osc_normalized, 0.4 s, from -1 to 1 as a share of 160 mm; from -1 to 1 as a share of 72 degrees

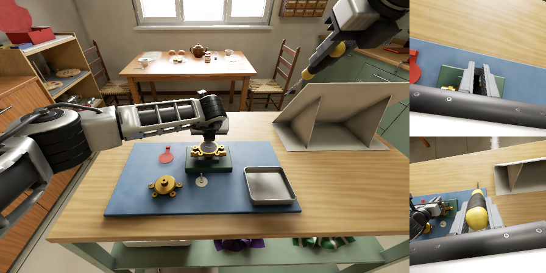R 481 -302 372, 58 1 -82, 2 -100 0, 29. L 580 -65 101, 59 -4 -81, -7 -100 0, 14. Base. Head -6 40. Camera 124 -8 478, 76 -8 -65, -10 -100 0

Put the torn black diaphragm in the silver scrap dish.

[0.000, 0.000, 0.000, 0.000, 0.000, 0.000, 0.66, -0.003, -0.003, 0.062, 0.000, 0.000, -0.003, 0.99, 0.000, 0.000, 0.000, 0.000, 0.000]
